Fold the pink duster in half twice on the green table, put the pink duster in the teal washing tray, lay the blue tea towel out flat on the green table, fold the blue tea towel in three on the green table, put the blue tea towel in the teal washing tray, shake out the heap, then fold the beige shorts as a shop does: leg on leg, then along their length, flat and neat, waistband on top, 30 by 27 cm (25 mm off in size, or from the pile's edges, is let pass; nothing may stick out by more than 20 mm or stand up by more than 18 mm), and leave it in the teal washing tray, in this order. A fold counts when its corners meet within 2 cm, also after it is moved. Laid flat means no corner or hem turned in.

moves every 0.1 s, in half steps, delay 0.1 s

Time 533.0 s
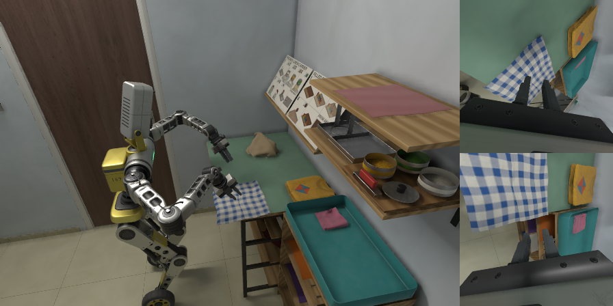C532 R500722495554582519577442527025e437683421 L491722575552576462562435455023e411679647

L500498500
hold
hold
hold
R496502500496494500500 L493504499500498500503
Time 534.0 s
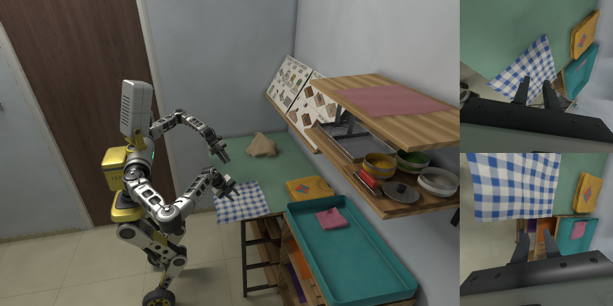C532 R497724495551584518572447546028e436681421 L486724574553577466565437458026e410677647

R481518495479470502500 L473518492501492502500
R481518495479470502500 L473518492501490502504
R481516495481470502500 L473516494502490504500
R482516495481470502504 L473516494502492504500
R482516495479470502500 L475516493502492504500
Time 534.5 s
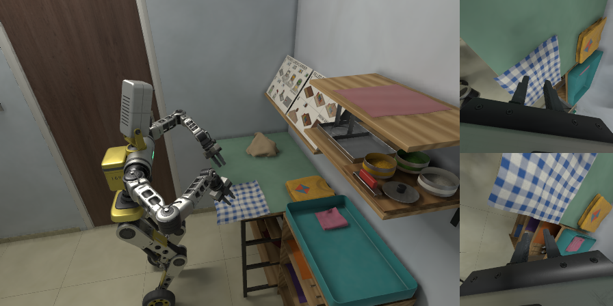C532 R492729493544588516555459573028e436681420 L479728572554579471570439463030e409679648

R482516495479470502505 L476518495502492504500
R482516495479470502500 L477516492501492502500
R482516495481470502500e504490505 L477516492501492502504
R484516494481470502500e501492502 L478516494502492504500
R486514493480470500500 L481516495502490504500
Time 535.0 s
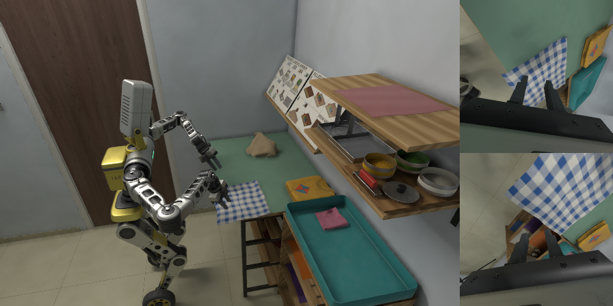C532 R487733492539592510532476592033e436680420 L472733570554581476574441468034e410681647

R485516496480470500503 L482518495501490502500
R485514496481470497500 L485516496497492499500
R487512495482468495500 L485514496494492496500
R489512494484468494500 L485514496491492495503
R489512496484470494500 L487514495491492495500
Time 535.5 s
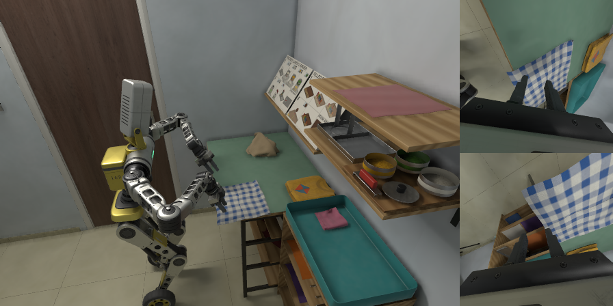C532 R483737490539592505502493600036e436680420 L467737569556580479576440476034e411684647

R489512496484470494500 L487514495493492494500
R487512495484468494500 L488514497493492494500
R487512495486468493503 L488514497491492493500
R489512496486468493500 L487514495491492493500
R489512496484468494500 L489514496491492495500
